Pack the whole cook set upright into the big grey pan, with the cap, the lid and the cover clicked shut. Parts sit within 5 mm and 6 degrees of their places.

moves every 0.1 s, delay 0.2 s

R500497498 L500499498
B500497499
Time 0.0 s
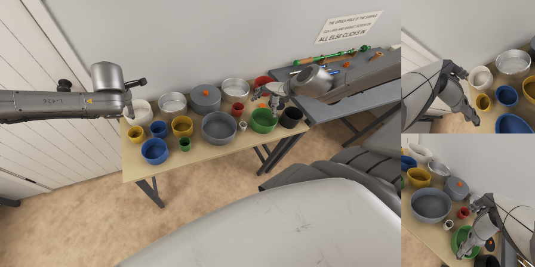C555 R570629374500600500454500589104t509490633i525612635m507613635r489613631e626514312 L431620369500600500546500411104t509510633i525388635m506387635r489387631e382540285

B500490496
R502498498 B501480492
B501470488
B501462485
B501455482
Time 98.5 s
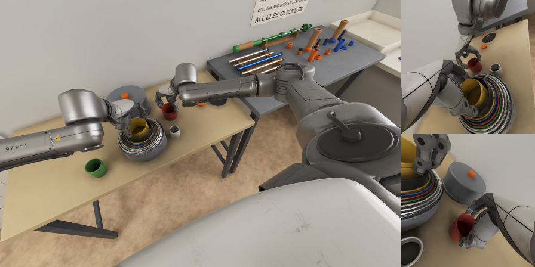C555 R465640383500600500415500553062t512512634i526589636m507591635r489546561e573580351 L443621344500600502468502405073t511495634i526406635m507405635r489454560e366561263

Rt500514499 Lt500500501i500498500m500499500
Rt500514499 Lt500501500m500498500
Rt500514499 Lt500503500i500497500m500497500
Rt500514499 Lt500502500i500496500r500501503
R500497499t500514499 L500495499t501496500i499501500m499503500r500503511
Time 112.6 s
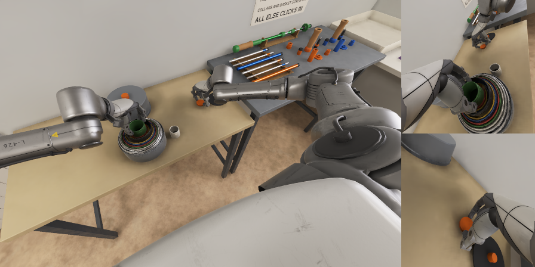C555 R503651404500600500431500572020t515525623i517576624m507547581r489543571e595578343 L442621344501600499468500405053t513484634i526416635m507415636r489454560e366561263

Rt500505499i500496499r500500497
Rt500505499m500500497r500500497
R500497499t500505499m500500497r500500497
R500493499t500505499m500500497r500501497
R498486496t500505499i501495499m500500497
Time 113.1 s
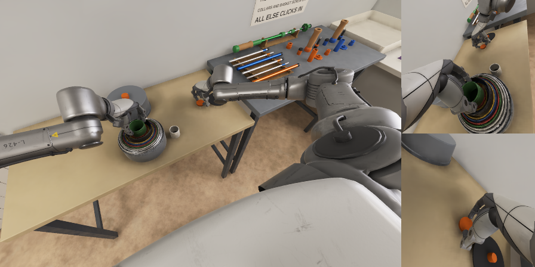C555 R503651404500600500431500572019t516526622i517575623m507547576r489544568e595578343 L442621344501600499468500405053t513484634i526416635m507415636r489454560e366561263

R495479491
R489476481500499500500t500507499i501493498m500501497r500501498
R483478470500498500500
R477483462500496500500t500508499i501492498m500500497r500501497e496498503
R475487457500495500500t500508498m500500497r500501497
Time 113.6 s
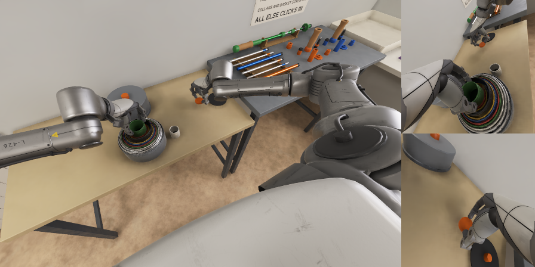C555 R500643400500600500431500572019t516526622i518575623m507548572r489545565e597574343 L442621344501600499468500405053t513484634i526416635m507415636r489454560e366561263

R474489455499495500500
R474492455499494500500
R474494455500494500500
R474496455499495500500
R477499459499495500500
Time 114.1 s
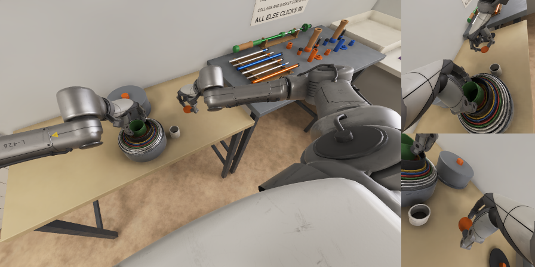C555 R487636377500600501425500566019t516526622i517575624m507548568r489546561e593577344 L442621344501600499468500405053t513484634i526416635m507415636r489454560e366561263

R481501466500496500500e482511503
R486503475
R491504484
R495504491499499500500
hold
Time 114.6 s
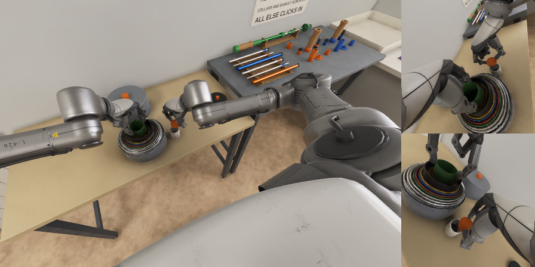C555 R475636358500600501420499560019t516526622i517575624m507548568r489546561e585584345 L442621344501600499468500405053t513484634i526416635m507415636r489454560e366561263

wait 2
R500499499
Rt500508498
R501500499
Rt500508498
Rt500508498
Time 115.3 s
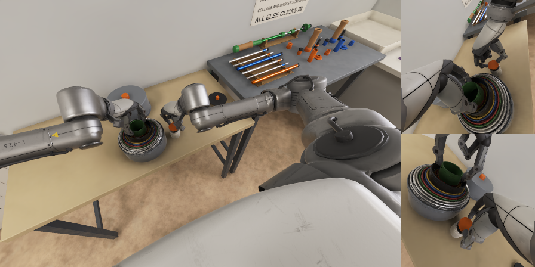C555 R474637356500600500420500559019t516526622i517575624m507548568r489546561e584586345 L442621344501600499468500405053t513484634i526416635m507415636r489454560e366561263

Rt500508498
Rt500508498
hold
Rt500507498i501493498
Rt500506498
Rt500506498i501494498
Rt500506499
Rt500506499
Rt500506499
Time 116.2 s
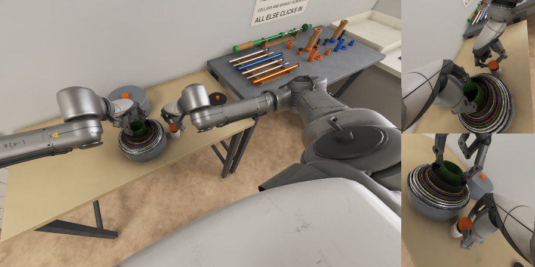C555 R474638356500600500420500559019t516526622i517575624m507548568r489546561e584586345 L442621344501600499468500405053t513484634i526416635m507415636r489454560e366561263

Rt500505498m500500501 Lt502491499i499504500m500505499
R499500498500500499500 Lt501497500i500501500m500502500
R499502498499500499500t500505499r500500501 Lt500501500i500499500m500499500
R500504498t500506499
R500504498499500500500t500506499i500495498 Lt500501500i500499500m500499500
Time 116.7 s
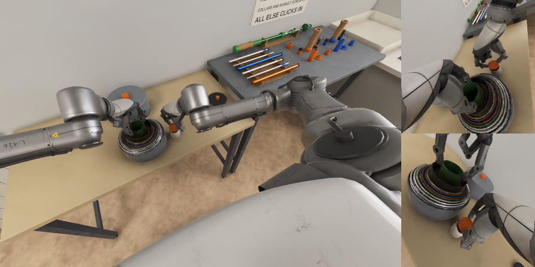C555 R474638356501600499420501559019t516526622i518575624m507548569r489546561e583586345 L442621344501600499468500405054t513485634i526415635m507415636r489454560e366561263

R500504499t500506499 Li500499500m500499500
R500503499 Lt500503500i500497500m500497500
hold
L500498499t500497500i500502500m500503499r500503511
R500500499 L500491499t501495500i500505500m500506499
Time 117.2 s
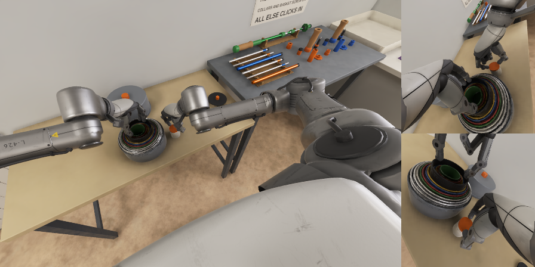C555 R474640356501600498420502559019t516526622i517575623m507548569r489546562e583587345 L442621344501600499468500405059t512488634i526413635m507412636r489454560e366561263

L497484499t501495500e497485500
L483484499t501495500i500505500m500504500
L468488499500499500500t501496500
L457491499500497500500t500499500i500501500m500500501
L452494500500495500500t500495500i500503500m500503500r500500499
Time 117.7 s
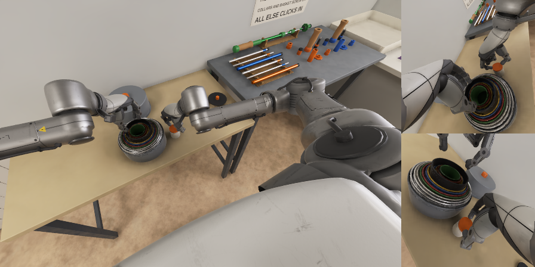C555 R474640356500600498420502559019t516526622i517575623m507548569r489546562e583587345 L437616344501600499468500405048t513482634i526418635m507418635r489457571e364556261

L450496500500494500500t500499500i500501500m500501500r500500501
L449496499500494501500t500498500i500501500m500502500r500500501e489488477
L449496500500494501500t500501500i500499500m500499500r500500501e491488480
L450497500500493500500e493490483
R500500499 L450498500500493500500e494491484
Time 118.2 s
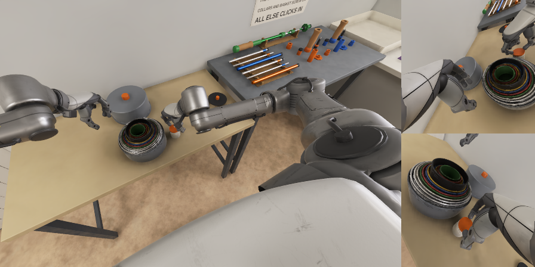C555 R474640356501600498420502559019t516526622i517575623m507548569r489546562e584587345 L410613345501600499478500403043t514479634i526420635m507420635r489457572e356549248

L450497499500493501500e495492486
L450497499501493501500e495494487
L450497500501494501500
L450499500500494501500
L451498500500494501500
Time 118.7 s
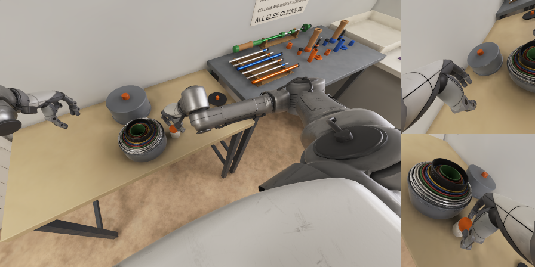C555 R474640356501600498420502559020t516526622i517575623m507548569r489546562e583587345 L382612346501600500490500400044t514480634i526420635m507419635r489457572e353544238

L456498500500495501500
L462498500500497501500
L470498500500498500500
L479498500
L489499499
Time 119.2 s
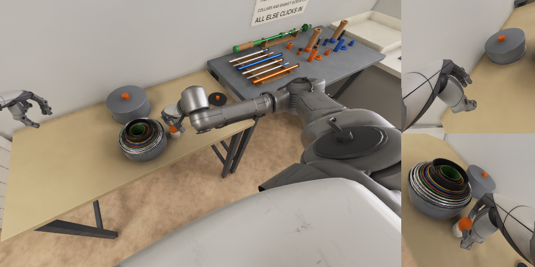C555 R474640356501600498420502559020t516526622i517575623m507548569r489546562e584587345 L358612346500600500499500400044t514480634i526420635m507419635r489457572e352542235

hold
Rt500506498i501496499m500500501
hold
hold
hold
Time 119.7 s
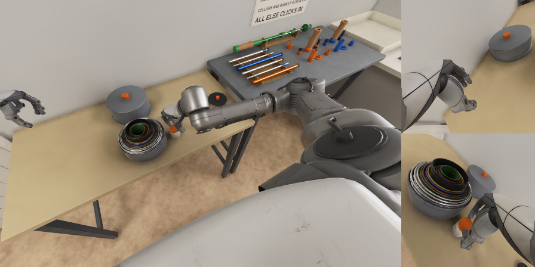C555 R474640356501600498420502559019t516526622i517575623m507548569r489546562e584587345 L353612346500600500499500400044t514480634i526420635m507419635r489457572e352541235

L502499500
L503499500
L502499500
hold
hold
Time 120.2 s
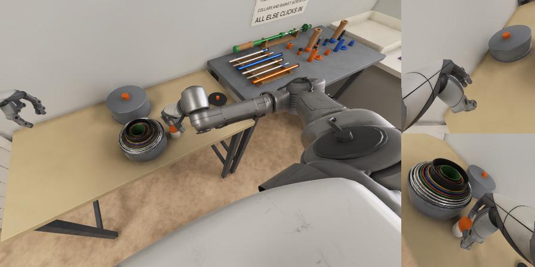C555 R474640356501600498420502559019t516526622i518575623m507548570r489546562e584587345 L354612347500600500499500400044t514480634i526420635m507419635r489457572e352542235

R501504499
R501507499
R501510499
R501512499
R501512499
R501510499
